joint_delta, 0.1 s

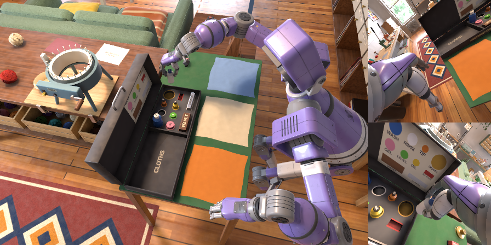R joints 134 37 -88 86 -113 75 -125, 668 -148 145, 0 0 -100, 100 -6 0, 27, tips 15 26 124, 23 68 125, 6 67 125, -10 43 56. L joints -15 67 96 118 93 -97 4, 325 482 208, 0 0 -100, -100 0 0, 96, tips 15 12 123, 21 -106 124, 4 -106 125, -13 -107 122. Torso joints 271. Base. Camera 401 717 1096, 13 -53 -84, -98 -18 -4

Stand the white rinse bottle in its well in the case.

R513429481465501504540485t501516496i499493498m500492498r500499501 L501501501499501499500500 T499 B500500500
